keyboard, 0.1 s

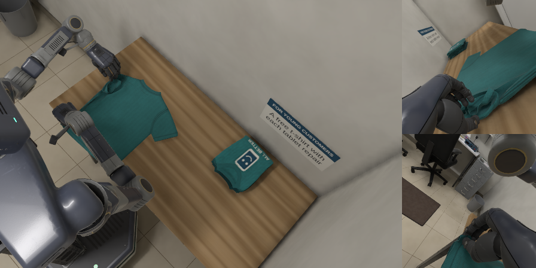R -406 1326 585, -10 99 9, -71 -14 69, 0, tips 18 49 120, 23 58 126, 5 53 124, -13 49 122, -27 51 109. L -259 1316 798, 21 96 -19, -78 28 56, 25, tips 15 -27 124, 21 -67 126, 4 -67 126, -13 -68 122, -28 -70 109. Base. Camera 2163, 9 92 39, 100 -10 0

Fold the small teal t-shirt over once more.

L> d1 f3 s1 k1 l1
